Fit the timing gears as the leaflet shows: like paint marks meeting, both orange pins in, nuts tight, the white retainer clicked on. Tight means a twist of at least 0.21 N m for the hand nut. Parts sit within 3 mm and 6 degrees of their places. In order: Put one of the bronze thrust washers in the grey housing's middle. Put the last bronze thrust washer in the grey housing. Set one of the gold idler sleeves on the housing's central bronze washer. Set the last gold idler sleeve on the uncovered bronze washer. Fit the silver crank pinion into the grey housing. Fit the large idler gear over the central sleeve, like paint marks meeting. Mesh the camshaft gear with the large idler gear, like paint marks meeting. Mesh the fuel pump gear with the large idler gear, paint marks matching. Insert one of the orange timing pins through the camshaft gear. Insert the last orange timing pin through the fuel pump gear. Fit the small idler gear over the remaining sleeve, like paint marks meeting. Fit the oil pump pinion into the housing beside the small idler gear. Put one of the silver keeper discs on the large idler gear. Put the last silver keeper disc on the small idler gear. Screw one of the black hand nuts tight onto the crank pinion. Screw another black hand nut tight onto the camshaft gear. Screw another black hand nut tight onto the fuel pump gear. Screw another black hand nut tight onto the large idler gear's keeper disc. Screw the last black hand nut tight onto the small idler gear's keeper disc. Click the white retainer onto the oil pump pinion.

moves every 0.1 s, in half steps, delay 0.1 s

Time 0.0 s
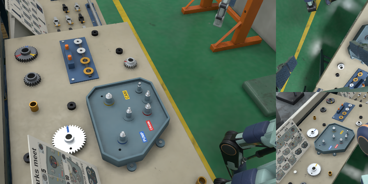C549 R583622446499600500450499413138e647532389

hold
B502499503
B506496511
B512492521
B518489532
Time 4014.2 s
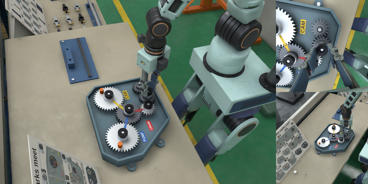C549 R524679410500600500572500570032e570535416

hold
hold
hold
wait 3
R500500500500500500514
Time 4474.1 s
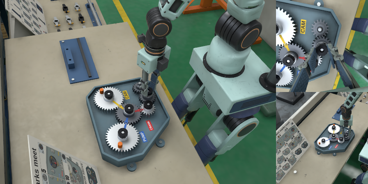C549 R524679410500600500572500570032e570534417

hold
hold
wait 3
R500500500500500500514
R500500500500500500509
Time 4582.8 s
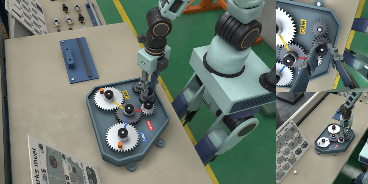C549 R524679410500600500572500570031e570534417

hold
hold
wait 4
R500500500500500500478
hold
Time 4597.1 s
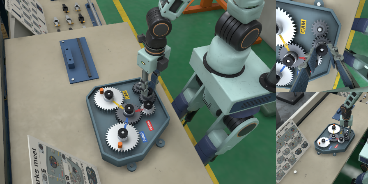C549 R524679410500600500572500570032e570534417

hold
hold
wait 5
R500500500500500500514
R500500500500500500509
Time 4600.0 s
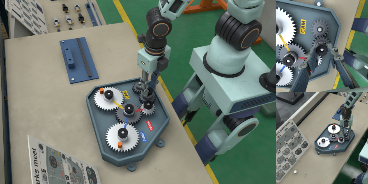C549 R524679410500600500572500570035e570534417

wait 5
R500500500500500500478
hold
hold
hold
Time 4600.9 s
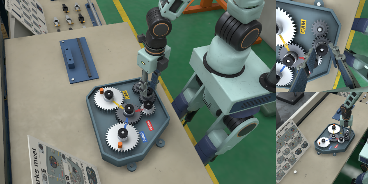C549 R524679410500600500572500570034e570534417

hold
hold
hold
hold
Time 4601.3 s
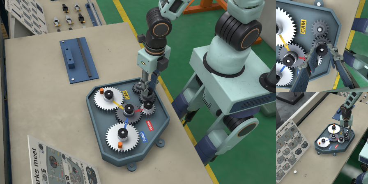C549 R524679410500600500572500570031e570534417

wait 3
R500500500500500500514
R500500500500500500509
hold
hold
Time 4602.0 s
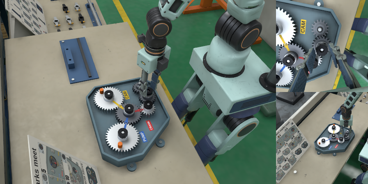C549 R524679410500600500572500570040e570534417

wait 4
R500500500500500500478
hold
hold
hold
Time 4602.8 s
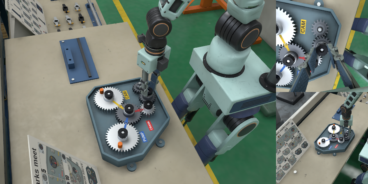C549 R524679410500600500572500570032e570534417

hold
hold
hold
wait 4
R500500500500500500515
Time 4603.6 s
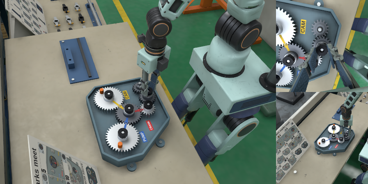C549 R524679410500600500572500570031e570534417

R500500500500500500509
hold
hold
hold
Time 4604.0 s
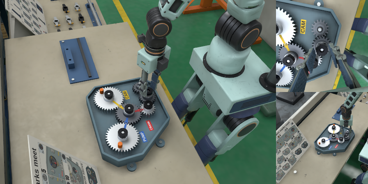C549 R524679410500600500572500570041e570534417

hold
hold
hold
R500500500500500500478
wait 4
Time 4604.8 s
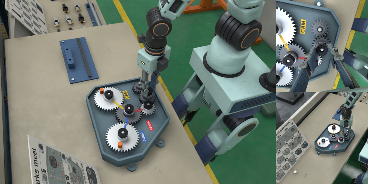C549 R524679410500600500572500570032e570534417

hold
hold
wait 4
R500500500500500500514
R500500500500500500509
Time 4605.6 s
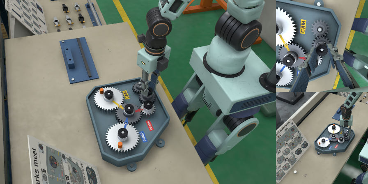C549 R524679410500600500572500570031e570534417

hold
hold
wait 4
R500500500500500500478
hold
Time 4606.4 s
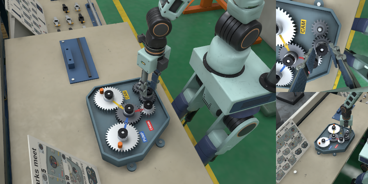C549 R524679410500600500572500570041e570534417

hold
hold
hold
hold
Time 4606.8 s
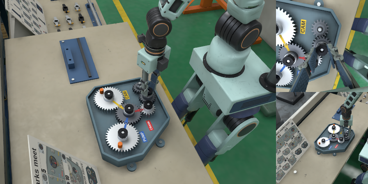C549 R524679410500600500572500570032e570534417

hold
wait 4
R500500500500500500514
R500500500500500500509
hold
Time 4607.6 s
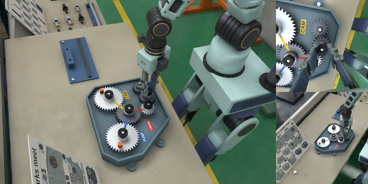C549 R524679410500600500572500570034e570534417

hold
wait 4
R500500500500500500478
hold
hold
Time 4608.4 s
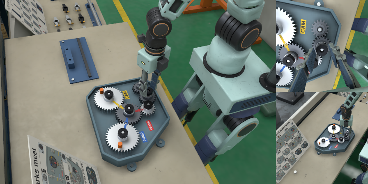C549 R524679410500600500572500570037e570534417

hold
hold
hold
hold
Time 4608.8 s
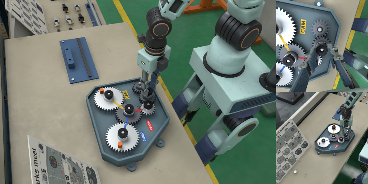C549 R524679410500600500572500570031e570534417

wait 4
R500500500500500500515
R500500500500500500509
hold
hold
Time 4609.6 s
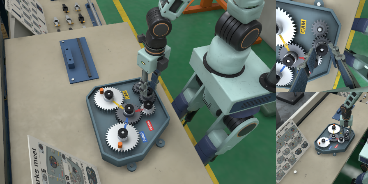C549 R524679410500600500572500570041e570534417

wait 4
R500500500500500500478
hold
hold
hold
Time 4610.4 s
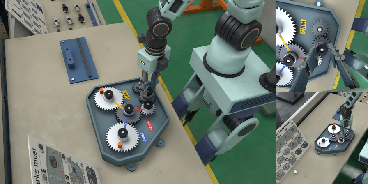C549 R524679410500600500572500570033e570534417

hold
hold
hold
hold
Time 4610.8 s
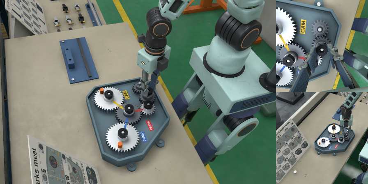C549 R524679410500600500572500570031e570534417

hold
hold
hold
R500500500500500500514
R500500500500500500509
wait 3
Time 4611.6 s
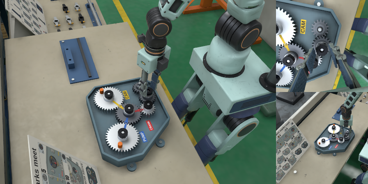C549 R524679410500600500572500570040e570534417

hold
hold
hold
R500500500500500500478
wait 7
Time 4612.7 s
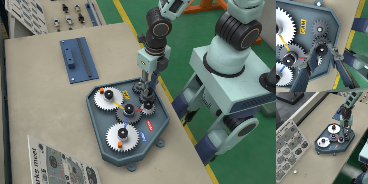C549 R524679410500600500572500570032e570534417

hold
hold
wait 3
R500500500500500500515
R500500500500500500509
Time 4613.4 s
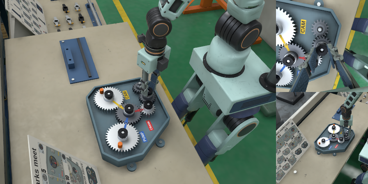C549 R524679410500600500572500570031e570534417

hold
hold
hold
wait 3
R500500500500500500478
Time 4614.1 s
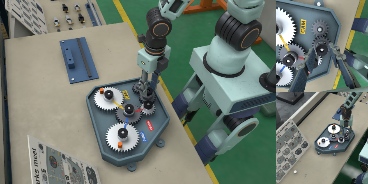C549 R524679410500600500572500570041e570534417

hold
hold
hold
hold
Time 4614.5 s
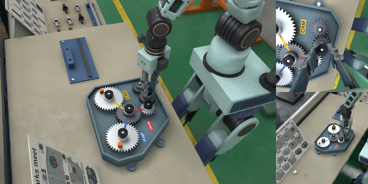C549 R524679410500600500572500570032e570534417

hold
hold
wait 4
R500500500500500500514
R500500500500500500509
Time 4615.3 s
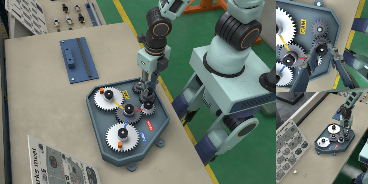C549 R524679410500600500572500570031e570534417

hold
hold
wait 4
R500500500500500500478
hold
